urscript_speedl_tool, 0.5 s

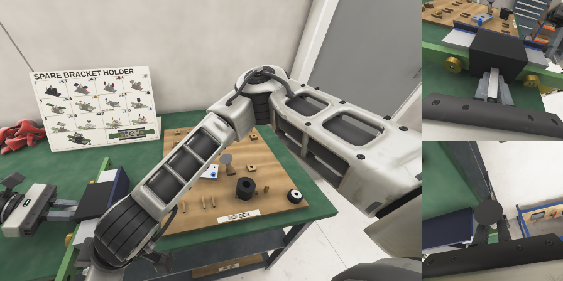R -218 402 81, -53 85 -5, 11 0 -99, 16. L -347 426 211, 87 46 17, 20 0 -98, 16. Base. Head -20 40. Camera 1258, 0 65 76, 100 0 0

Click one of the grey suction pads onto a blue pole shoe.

speedl(in_tool([0.008, 0.014, 0.048, -0.08, -0.07, -0.12]), a=5) # right
rq_move(255) # right
speedl(in_tool([0.000, -0.002, 0.000, 0.01, 0.01, 0.01]), a=5) # left
rq_move(255) # left
set_base([0.000, 0.000, 0.000])
set_head([0.00, 0.00])
